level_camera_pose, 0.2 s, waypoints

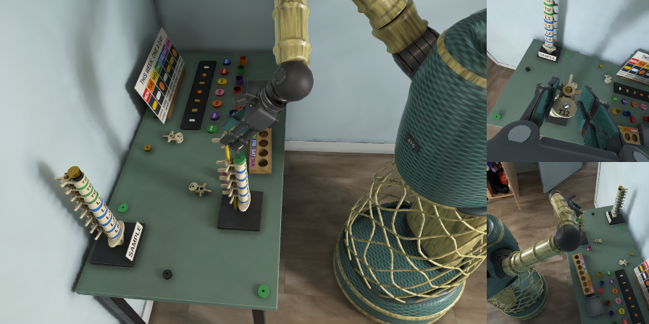R -74 690 665, -64 76 8, 11 -1 99, 40. Base. Camera 1063, -5 77 64, 100 7 0
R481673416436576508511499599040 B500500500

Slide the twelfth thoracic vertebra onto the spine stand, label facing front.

R481681416436577508511499599030
